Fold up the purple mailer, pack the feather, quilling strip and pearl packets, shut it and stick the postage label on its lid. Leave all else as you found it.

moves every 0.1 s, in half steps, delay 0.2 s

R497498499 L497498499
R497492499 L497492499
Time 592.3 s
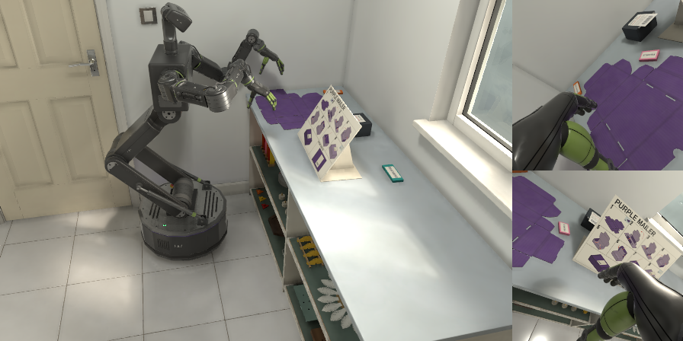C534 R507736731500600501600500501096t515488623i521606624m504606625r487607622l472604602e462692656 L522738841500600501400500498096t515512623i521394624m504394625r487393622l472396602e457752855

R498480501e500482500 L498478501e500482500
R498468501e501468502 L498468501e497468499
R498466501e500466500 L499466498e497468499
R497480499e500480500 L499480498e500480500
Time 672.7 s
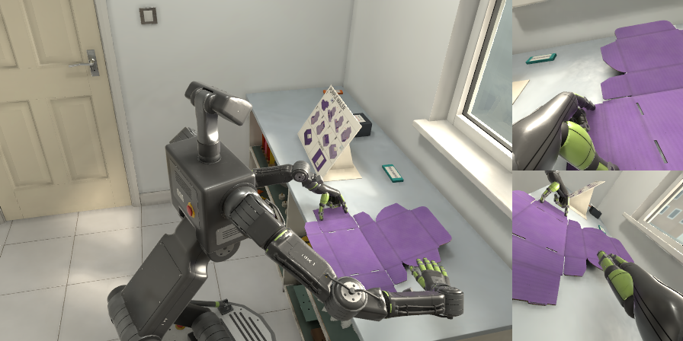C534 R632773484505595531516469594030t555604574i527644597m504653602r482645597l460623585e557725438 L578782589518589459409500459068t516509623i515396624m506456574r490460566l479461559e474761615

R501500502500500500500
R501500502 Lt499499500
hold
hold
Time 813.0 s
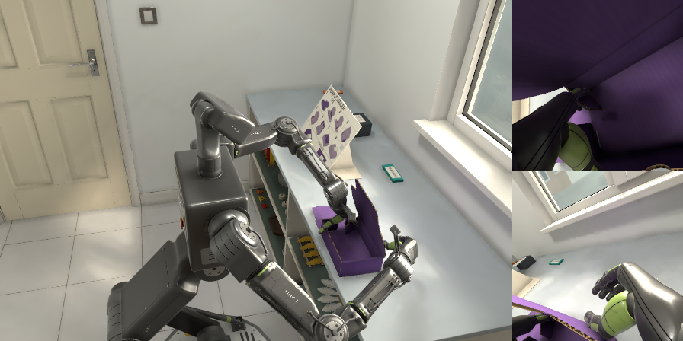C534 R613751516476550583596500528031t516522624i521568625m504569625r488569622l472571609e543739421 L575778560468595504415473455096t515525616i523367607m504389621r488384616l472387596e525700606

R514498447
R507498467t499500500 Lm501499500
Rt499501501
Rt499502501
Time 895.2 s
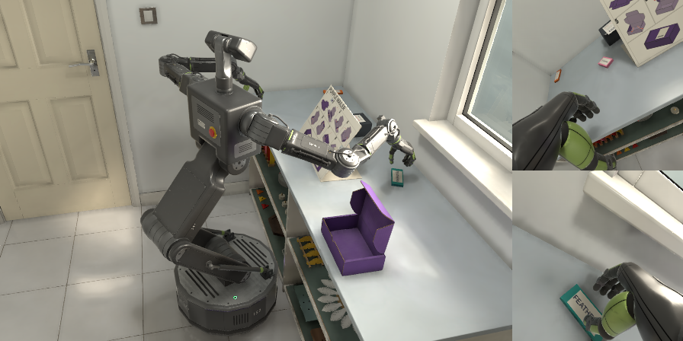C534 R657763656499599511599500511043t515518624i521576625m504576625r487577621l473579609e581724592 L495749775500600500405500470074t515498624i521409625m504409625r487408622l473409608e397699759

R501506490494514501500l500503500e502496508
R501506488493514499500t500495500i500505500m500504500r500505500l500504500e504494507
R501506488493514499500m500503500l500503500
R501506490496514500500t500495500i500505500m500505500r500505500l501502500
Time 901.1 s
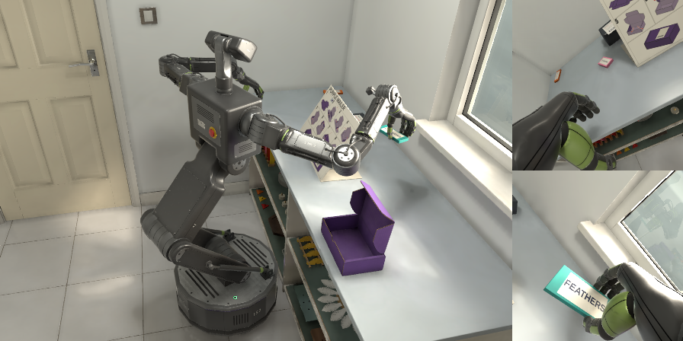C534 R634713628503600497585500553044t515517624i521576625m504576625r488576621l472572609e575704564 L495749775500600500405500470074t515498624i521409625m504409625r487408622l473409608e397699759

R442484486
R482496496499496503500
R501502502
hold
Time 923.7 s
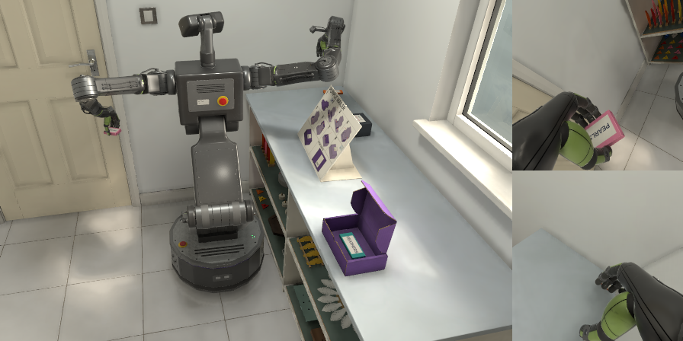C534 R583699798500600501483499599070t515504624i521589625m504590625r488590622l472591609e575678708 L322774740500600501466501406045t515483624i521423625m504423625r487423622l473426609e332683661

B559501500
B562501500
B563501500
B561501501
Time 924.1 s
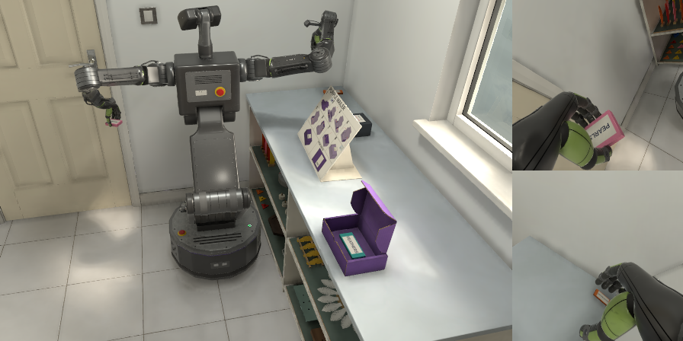C534 R578699823500600500483500599070t515504624i521589625m504590625r488590622l472591609e571678730 L318774764500600500466500406045t515483624i521423625m504423625r487423622l473426609e327683683

B558501500
B552501500
B544501500
B533500500
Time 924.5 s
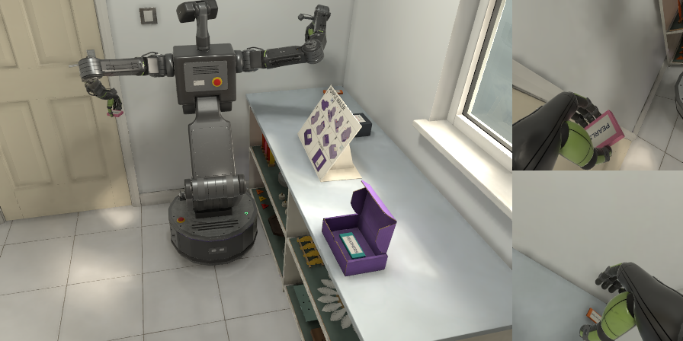C534 R573699849500600500483500598070t515504624i521589625m504590625r488590622l472591609e566678756 L313775790500600500466500406045t515483624i521423625m504423625r487423622l473426609e323683708

B522500500
B510500500
hold
hold
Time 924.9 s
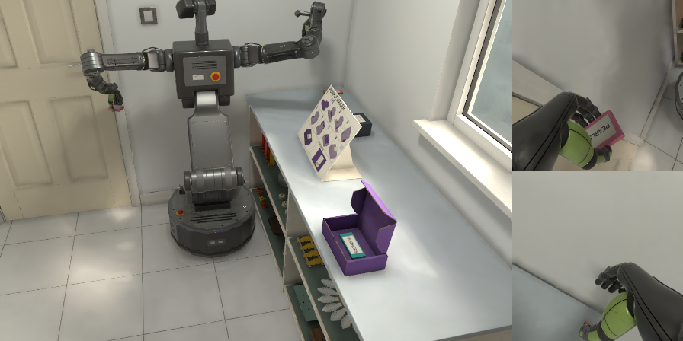C534 R570699863500600500483500598070t515504624i521589625m504590625r488590622l472591609e563678771 L310775804500600500466500406045t515483624i521423625m504423625r487423622l473426609e320683724

hold
hold
hold
R524542514499502498500
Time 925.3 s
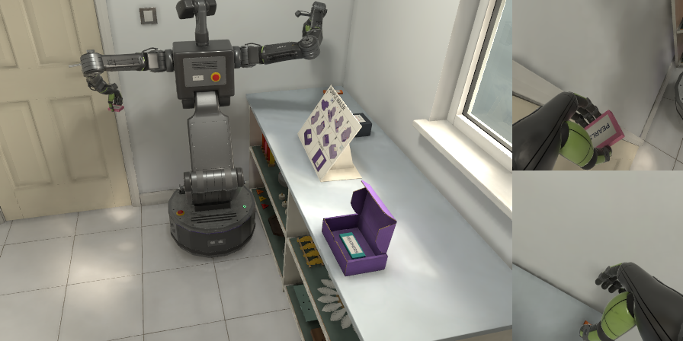C534 R571699861500600500483500598070t515504624i521589625m504590625r488590622l472591609e563678771 L310774802500600501466500406045t515483624i521423625m504423625r487423622l473426609e320683724

R552582520500504496500
R562598523500506496500
R561598524502506495500
R559598525502504495500 Lt502480496
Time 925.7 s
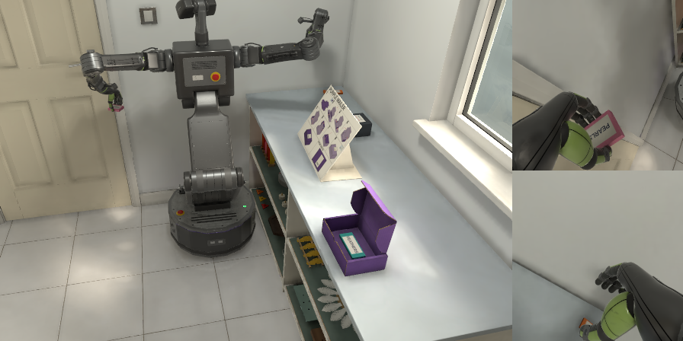C534 R578710864501600500485500599070t515504624i521589625m504590625r488590622l472591609e564681772 L310775803500600500466500406045t515483624i521423625m504423625r487423622l473426609e320683724

R557596526501504493500
R559596525501506493500
R559596525501506493500
R559596525499506494500
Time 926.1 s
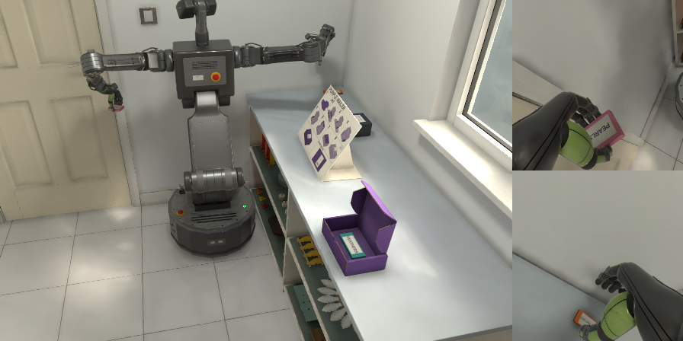C534 R591732869505600500489500599070t515504624i521589625m504590625r488590622l472591609e566686777 L310774803500600500466500406045t516483624i521423625m504423625r487423622l473426609e320683724

R559594525500506496500
R559594525502504495500
R555588522501504493500
R534552513502504495500
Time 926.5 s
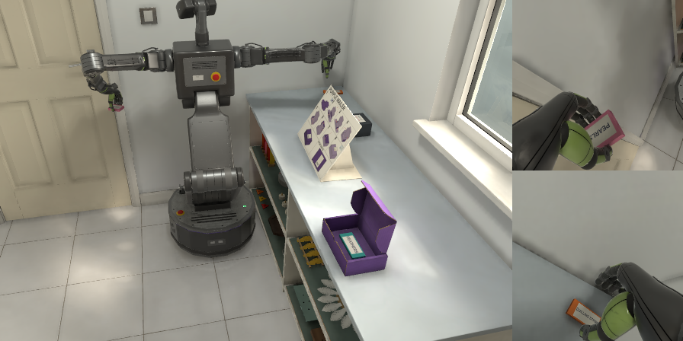C534 R605754875508600500493501600070t515504624i521589625m504590625r488590622l472591609e568692787 L310774803500600500466500406045t516483624i521423625m504423625r487423622l473426609e320683724

R510514506
L497500499
hold
hold
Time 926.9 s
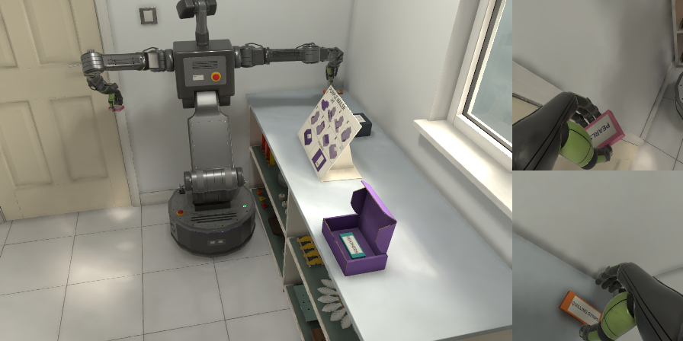C534 R612764877510599500495500600070t515504624i521589625m504590625r488590622l472591609e568696796 L310774803500600500466500406045t516483624i521423625m504423625r487423622l473426609e320683724

R499500503
R500514504498500501500t500503500i500498500m500499500r500498500l500499500
R500536504499500503500t500510500i500495500m500497500
R501548506499500503500t500504500i500498500m500499500
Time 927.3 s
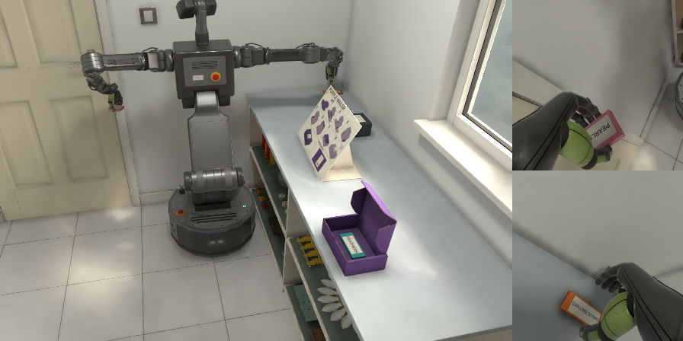C534 R612764877510599500495500600070t515504624i521589625m504590625r488590622l472591609e568696796 L310774803500600500466500406045t516483624i521423625m504423625r487423622l473426609e320683724

R502550504499502503500t500498500m500499500 Lt500480496
R499544503t500497500i500499500m500498500r500498500l499500500
R499536503i500499500
R498528501t500502500m500499500r500497500l499500499
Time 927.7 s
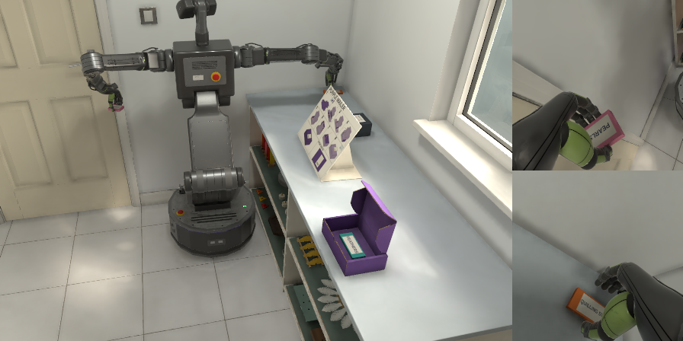C534 R612775878508600500496501600064t515508624i521587625m504588625r488588622l473586610e568698801 L310774803500600500466500406045t515483624i521423625m504423625r487423622l473426609e320683724

R498522501t500509500i500496500m500498500l500501499
R498516501t500503500i500498500m500499500l500502499
Rt500510500i500493500m500496500l499503498
Rt500497500i500500501m500498500
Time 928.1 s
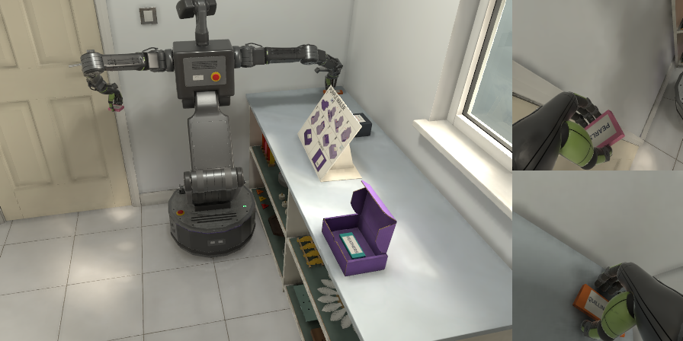C534 R612781878508600500496500600057t515512625i521584625m504586625r488585622l473582611e567700805 L310774803500600500466500406045t515483624i521423625m504423625r487423622l473426609e320683724

R500504500i500500501
Ri500501500
hold
Rt500512500i500489500m500488500r500488500l499497498
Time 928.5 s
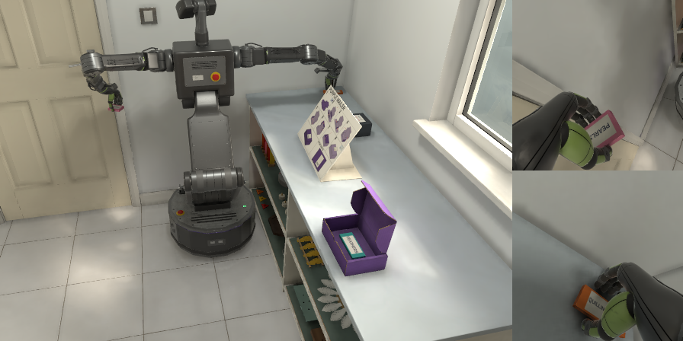C534 R612781878508600501496500600057t515511625i521583626m504583625r488585622l473582611e567700805 L310775803500600500466500406045t515483624i521423625m504423625r487423622l473426609e320683724

Rt500512500i500488500
R500502500t500511500m500489500r500488500l500496498
Rt500504500i500493500l500493499
R499488498t500500499i500498499m500499499r500495500
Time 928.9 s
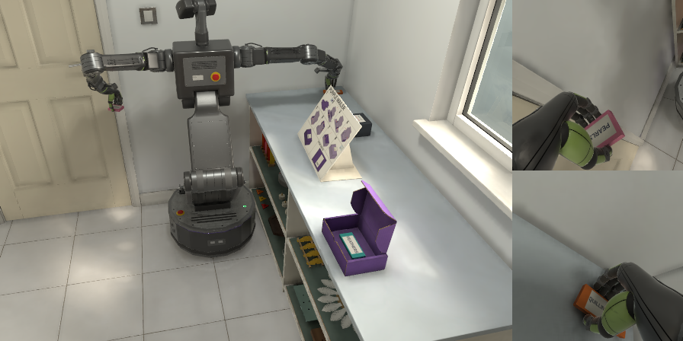C534 R612781878508600501496499600040t515520625i521577626m504573626r488574622l473579609e567700805 L310775803500600500466500406045t515483624i521423625m504423625r487423622l473426609e320683724

R499462498t500508498i500496499m500497499r500498499l500493500
R499432503t501516496i500493498m500496498r500498499
R499414503t501521495i500490498m500494498r500497499
R498428501t501519496r500498500
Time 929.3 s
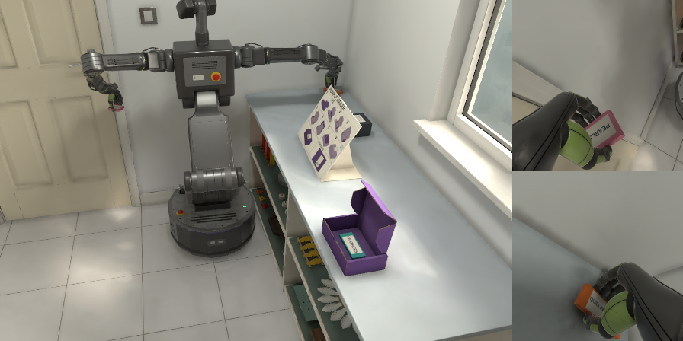C534 R612775878508600500496500600036t515521624i521573625m504572625r488569621l473571609e568699803 L310774803500600500466500406045t515483624i521423625m504423625r487423622l473426609e320683724

R498466501i500489498m500492498l500499500
R499492503r500498500
Rl500499500
hold
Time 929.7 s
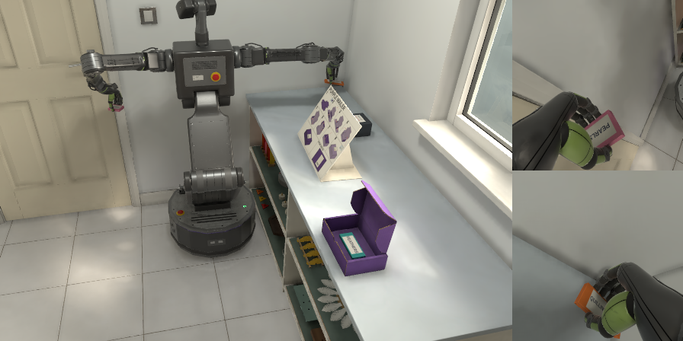C534 R612764878508600500496501600035t515523624i521573625m504572625r488567621l473569609e568696798 L310774803500600500466500406045t515483624i521423625m504423625r487423622l473426609e320683724

Lt499480496i500511499m499505499
R493492499
R467460488501498502500
R441424475499496503500
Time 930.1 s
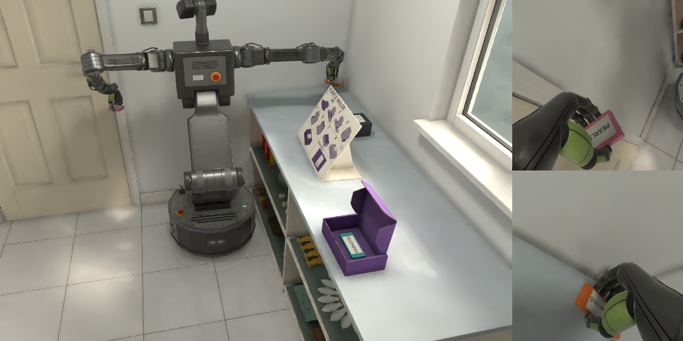C534 R612764878508600500496501600035t516522624i521572625m504572625r488567621l473569609e568696798 L310774803500600500466500406045t515483624i521423625m503423625r487423622l473426609e320683724

R428404468499494503500
R427402469500494504500 Lt500482496
R428404471498494505500
R428404471498494505500 Li500510498m501504499
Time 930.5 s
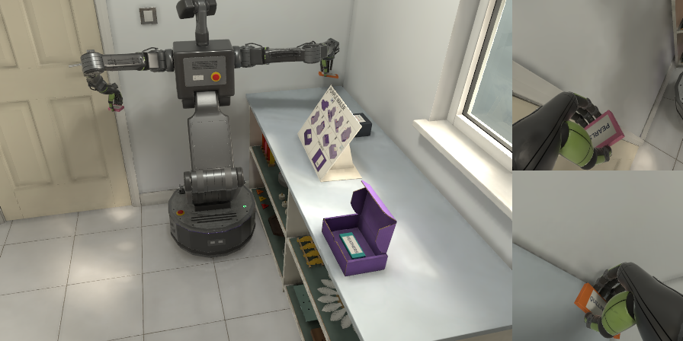C534 R599747872507600500492500600035t516522624i521572625m504572625r488567621l473569609e568691785 L310774803500600500466500406045t514483624i521423626m503423625r487423622l473426609e320683724

R428404471498494505500
R428404471498494505500e487484459
R428404471498494505500i499490498r500497499 Lt501480496i500511498m500505499
R428404471498494505500
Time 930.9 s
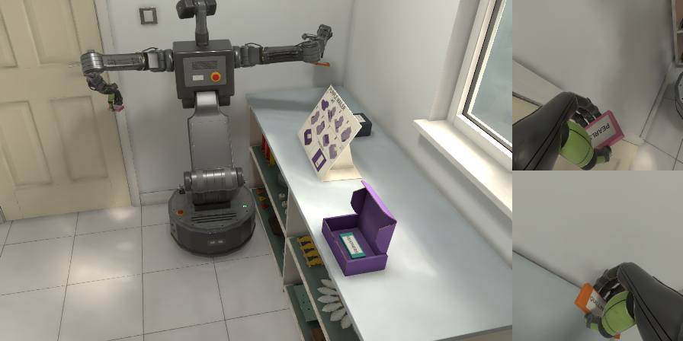C534 R584727865504600500488501599035t516522624i521572625m504572625r488567621l473569609e565684773 L310774803500600500466500406045t514483624i521423625m504423625r487423622l473426609e320683724

R428404471498494505500
R433410472498494505500
R457444484500496504500
R485482497
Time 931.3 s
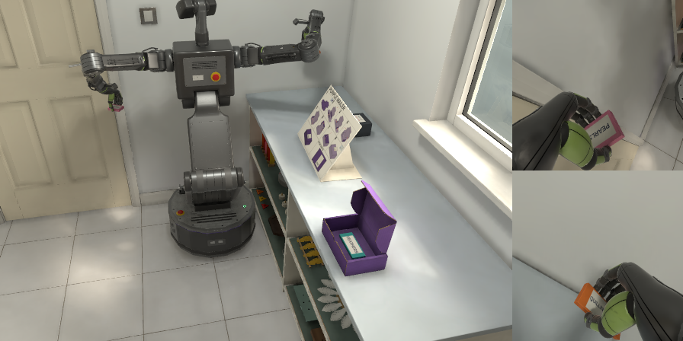C534 R568706858502600500484501599035t516522624i521572625m504571625r488566621l473569609e562681766 L310774803500600500466500406045t514483624i521423625m504423625r487423622l473426609e320683724

Rt499519495
hold
hold
hold
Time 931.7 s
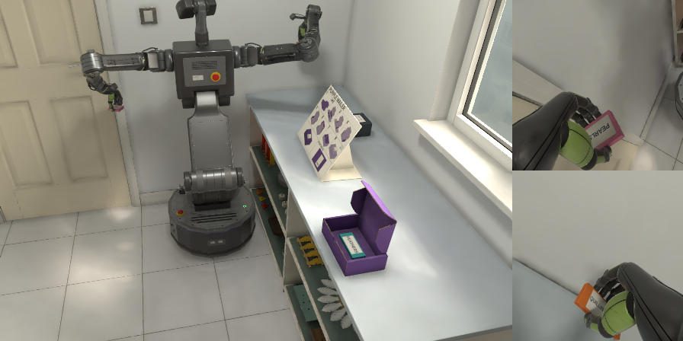C534 R564702857500600500483500598035t516522624i521572625m504571625r488566621l473569609e561679765 L310774803500600500466500406045t514483624i521423625m504423625r487423622l473426609e320683724

B497500498
B491501493
B481502485
B471503477
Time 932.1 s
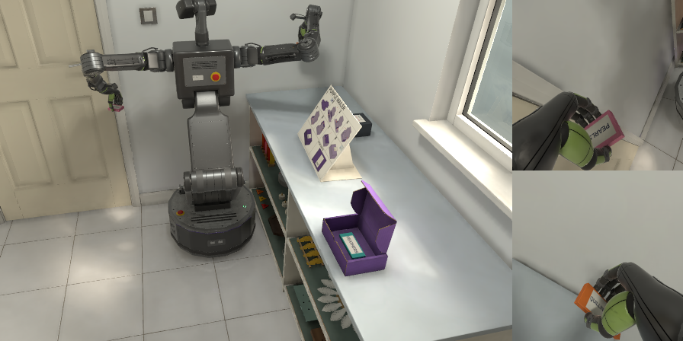C534 R564702856500600500483500599035t515522624i521572625m504571625r488567621l473569609e562679765 L310775803500600500465500406045t514483624i521423625m504423625r487423622l473426609e320683724

B463504470
B456505464
B451506460
B447507457
